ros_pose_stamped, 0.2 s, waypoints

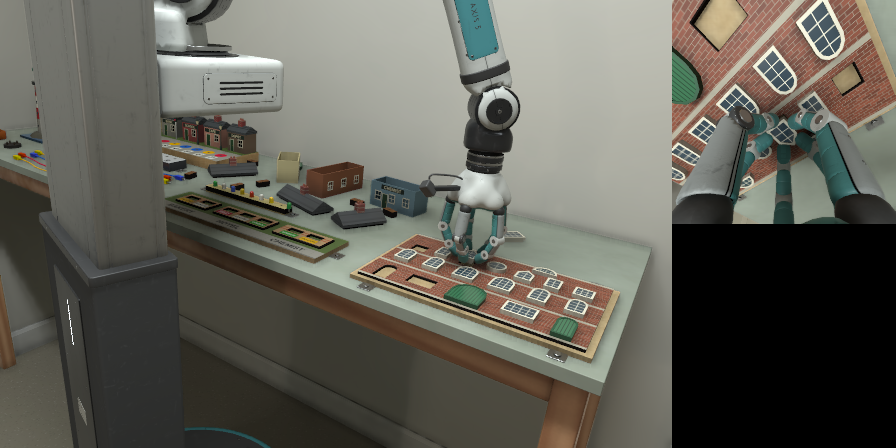R 432 -312 885, 0 0 -100, 98 20 0, 30, tips 0 -24 147, 20 -7 147, 13 18 147, -13 18 147, -21 -7 147. Base. Camera -315 -819 1244, 61 71 -35, 77 -63 6
pose: {position: {x: 0.4315, y: -0.3123, z: 0.8853}, orientation: {x: 0.631, y: 0.776, z: 0.000, w: 0.000}}
gripper: {position: 0.0297}
thumb: {thumb_x: 0.0000, thumb_y: -0.0237, thumb_z: 0.1466}
index: {index_x: 0.0203, index_y: -0.0066, index_z: 0.1467}
middle: {middle_x: 0.0134, middle_y: 0.0183, middle_z: 0.1468}
ring: {ring_x: -0.0134, ring_y: 0.0177, ring_z: 0.1466}
little: {little_x: -0.0210, little_y: -0.0072, little_z: 0.1466}
base: {forward: 0.0000, left: 0.0000, turn_left: 0.000}

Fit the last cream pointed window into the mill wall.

pose: {position: {x: 0.4309, y: -0.3120, z: 0.8806}, orientation: {x: 0.631, y: 0.776, z: 0.000, w: 0.000}}
gripper: {position: 0.0310}
thumb: {thumb_x: 0.0000, thumb_y: -0.0246, thumb_z: 0.1465}
index: {index_x: 0.0212, index_y: -0.0066, index_z: 0.1468}
middle: {middle_x: 0.0133, middle_y: 0.0192, middle_z: 0.1468}
ring: {ring_x: -0.0134, ring_y: 0.0188, ring_z: 0.1467}
little: {little_x: -0.0220, little_y: -0.0071, little_z: 0.1466}
base: {forward: 0.0001, left: -0.0001, turn_left: 0.000}
